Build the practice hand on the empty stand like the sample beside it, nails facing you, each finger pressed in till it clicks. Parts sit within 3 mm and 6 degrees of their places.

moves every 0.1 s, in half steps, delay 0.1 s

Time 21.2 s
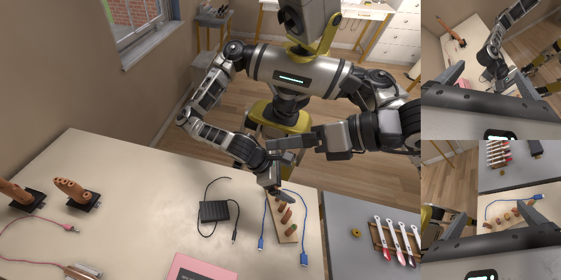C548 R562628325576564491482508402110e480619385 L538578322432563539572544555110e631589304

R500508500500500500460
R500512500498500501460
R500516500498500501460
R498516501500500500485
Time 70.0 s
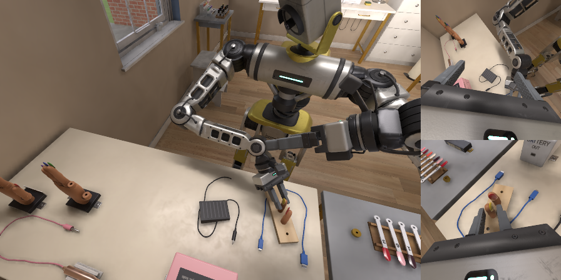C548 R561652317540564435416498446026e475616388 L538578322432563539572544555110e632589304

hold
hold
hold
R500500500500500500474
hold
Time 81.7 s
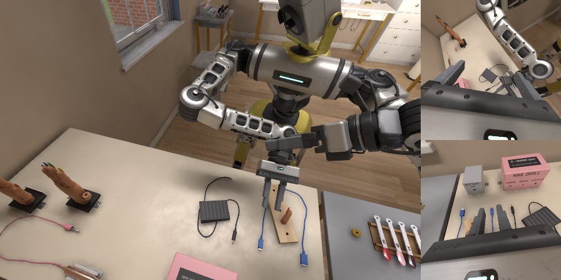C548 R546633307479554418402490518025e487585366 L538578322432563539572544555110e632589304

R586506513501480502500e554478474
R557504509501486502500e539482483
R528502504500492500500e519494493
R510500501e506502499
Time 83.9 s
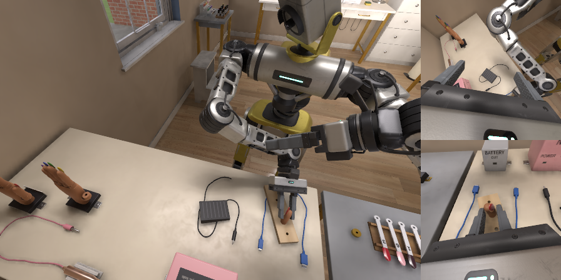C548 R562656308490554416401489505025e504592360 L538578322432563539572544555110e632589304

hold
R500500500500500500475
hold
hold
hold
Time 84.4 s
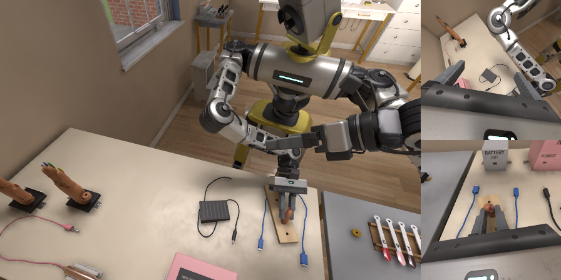C548 R562656308490554416401489505018e504592360 L538578322432563539572544555110e632589304

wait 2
R500496500
R500492500
R500478500
R498462501
R491450501500502500500
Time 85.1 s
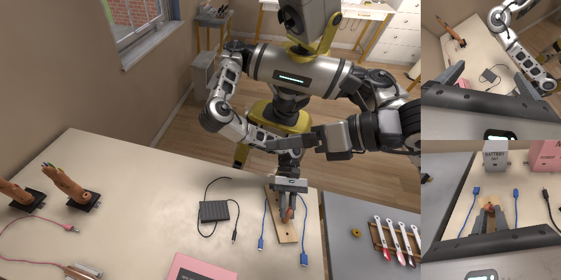C548 R562653308490554416401489505018e504590360 L538578322432563539572544555110e632589304

R480448503500506500500
R458454504500510500500
R427464507500518500500e459468513
R407470510500522500500
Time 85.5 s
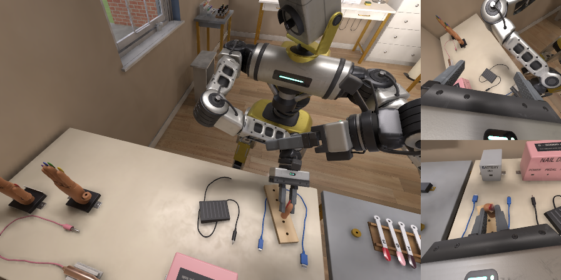C548 R557643308487554417401489509018e498584360 L539578322432562539572544555110e632589304

R398474513500524500500
R396478514500526500500
R395478513500526500500e444480534 Le500502500
R395478513498526501500e449478536
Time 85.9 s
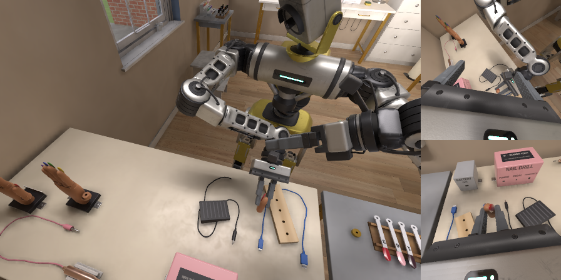C548 R536637311473554421404489526018e485579366 L538578322432562539572544555110e632589304

R396478514500526500500e450480540
R394480515500526500500e452482544
R394482515500526500500
R392484515500528500500
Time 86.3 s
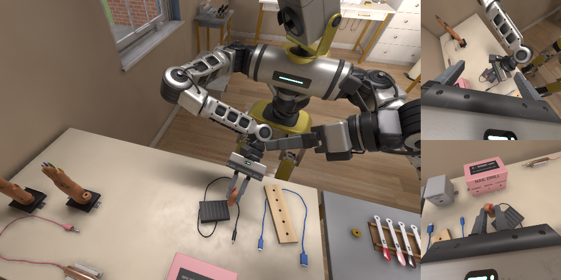C548 R513632314458554427411490544018e473574375 L538578322432563539572543555110e631589304

R392486515501528502500
R392488515501528502500e463486546
R391490517500526500500e466486549
R391492517500526500500e468492550
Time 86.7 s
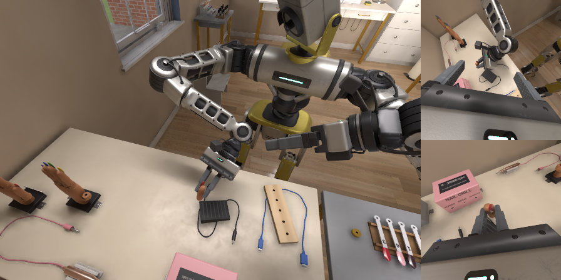C548 R489629317444554438422489561018e464572386 L538578322432562539572544555110e631589304

R393496516500526500500e471498548
R393496516498528501500e477496542
R394498518498528501500
R394500518500526500500
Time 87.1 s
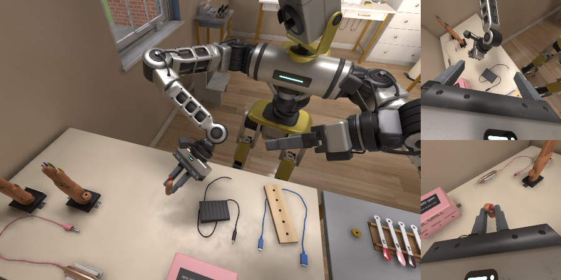C548 R466628320432554450436490576018e457570396 L538578322432562539572544555110e631589304

R394502518500526500500
R394506518500526500500e490504522
R396506517500528500500e493502516
R396506517500528500500e497506507
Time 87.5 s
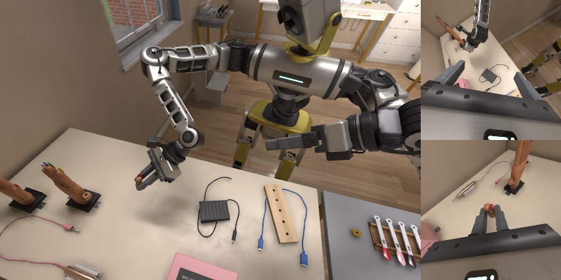C548 R442629324424554464452490587018e454572403 L538578322432562539572544555110e631589304

R396508517500526500500e497510507
R397508519500524500500e498512501
R401510518500524500500e501512497
R412512514498520501500e504510491
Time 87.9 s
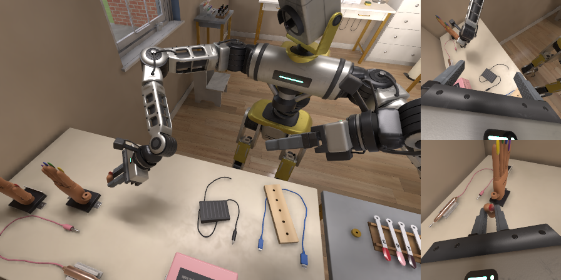C548 R419630328418554480470490595018e454573404 L538578322432563539572544555110e631589304

R431512510498512501500e503512489
R452510506500506500500
R473508502
R490504499
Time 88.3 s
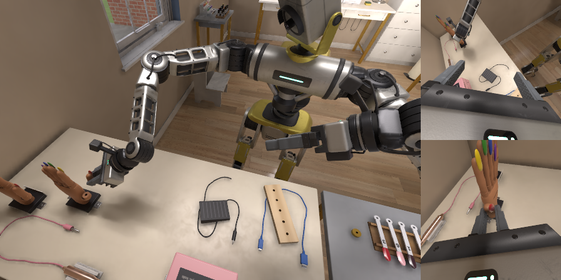C548 R403633330417554489481490598018e454576403 L538578322432563539572544555110e631589304

hold
R500500500
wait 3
R496500493
R491500485
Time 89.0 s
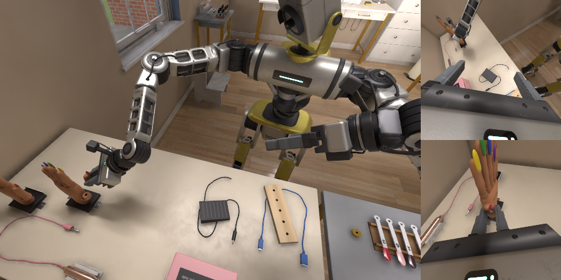C548 R402634330417554489481490598018e454576402 L538578322432563539572544555110e631589304

R486500473501502502500
R483500468503502501500
R487504475
R492508486
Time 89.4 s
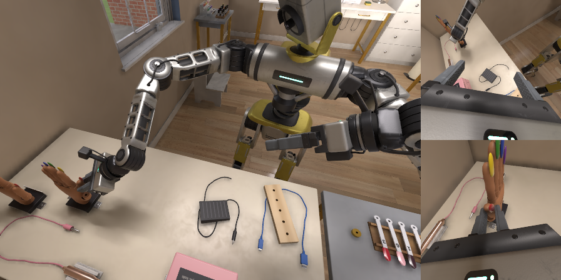C548 R399634324416554491482489598018e457578397 L538578322432563539572544555110e631589304

R496512493
R498514497
R500518500
R500520500
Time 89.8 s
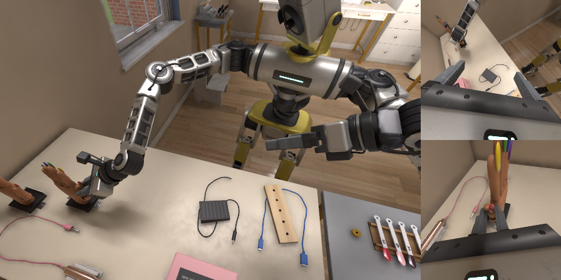C548 R398637323416554491482489598018e458580394 L538578322432563539572544555110e631589304

R500518500
R500512500
R500506500
hold
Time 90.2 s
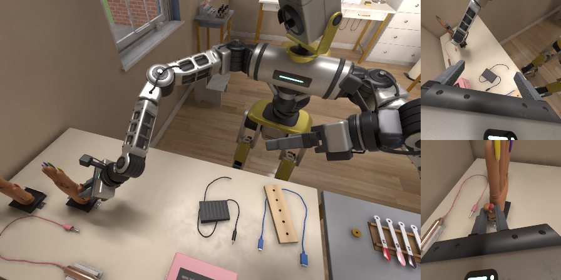C548 R398639323416554491482489598018e459582393 L539578322432562539572544555110e631589304

hold
R500512500
R498518501
R498528501
R496534500
R495536503
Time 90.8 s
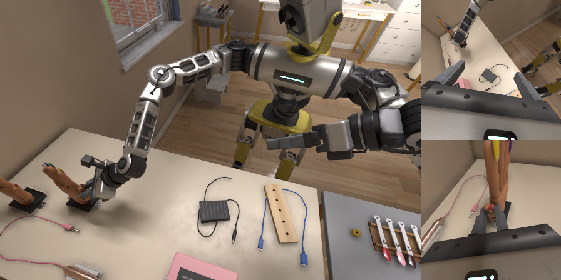C548 R398640323415552490482489598018e459583392 L539577322432562539571544555110e631589304

R495534503
R495522503501498495500
R493508504501496495500
R496498505500496493500
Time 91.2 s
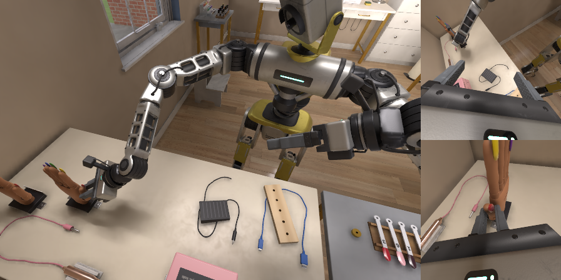C548 R398640323415551490482489598018e459583392 L539578322432562539571544555110e632589304

R498490504501496495500
R499488503
hold
hold
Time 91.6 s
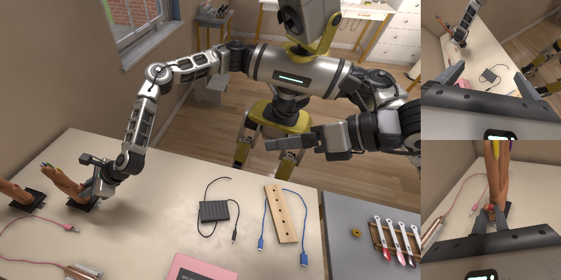C548 R398639323417555488479490597018e458582395 L538578322432563539572543555110e631589304

hold
hold
R501500502
R501504502
R501508502
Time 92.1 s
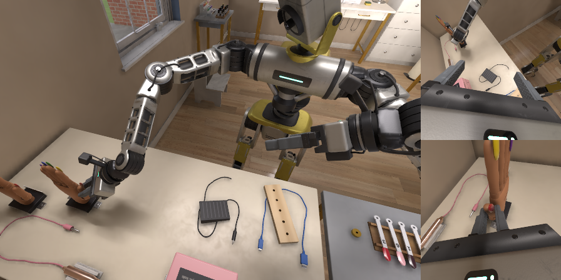C548 R398639323417555488479490597018e458581395 L538578322432563539572544555110e631589304

R501508502
hold
hold
R500506500
hold
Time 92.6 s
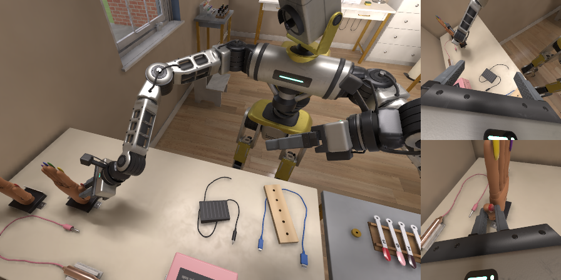C548 R398640323417554488479490597018e458582395 L538578322432562539572544555110e631589304

hold
R501506502502500499510
R501506502502500499507
hold
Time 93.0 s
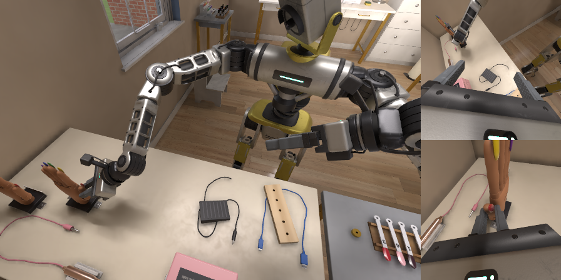C548 R398640323416554488479489597020e458582395 L539578322432562539572544555110e631589304

hold
hold
hold
R502498499
